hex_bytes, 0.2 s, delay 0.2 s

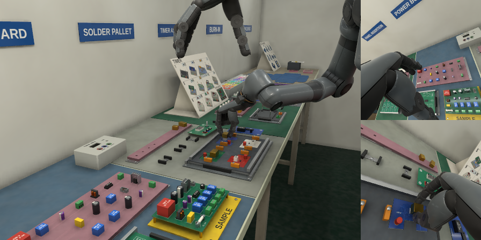R 161 360 1006, -2 100 1, -66 -3 75, 4, tips 16 32 123, 25 60 124, 6 45 63, -14 42 56. L 60 38 566, 0 100 0, 100 0 -3, 96, tips 17 13 122, 29 -106 123, 6 -107 125, -18 -107 121. Base. Camera 401, 0 30 96, 100 1 0

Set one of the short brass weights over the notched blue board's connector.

8017F77ED800800800FFF8167FD801800800800800800800800800800800800800800800800000800800800800800800800800800800800800800800800
